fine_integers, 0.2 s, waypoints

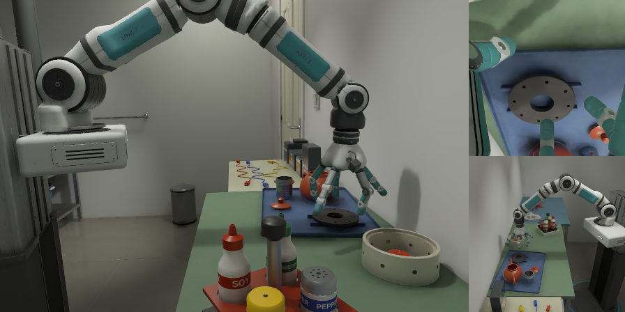R 661 -182 94, -2 7 -100, -20 98 8, 95, tips 0 -61 147, 112 -37 130, 31 43 147, -31 43 147, -113 -37 129. Base. Camera 182 -820 348, 30 94 -17, 95 -31 -4
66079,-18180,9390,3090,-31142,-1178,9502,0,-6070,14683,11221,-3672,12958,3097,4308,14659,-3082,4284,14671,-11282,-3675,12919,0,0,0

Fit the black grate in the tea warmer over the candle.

66618,-15072,8697,4024,-30930,-1460,7579,0,-5270,14683,11215,-3662,12947,2397,3308,14359,-2382,3284,14371,-11255,-3621,12948,-4,4,0
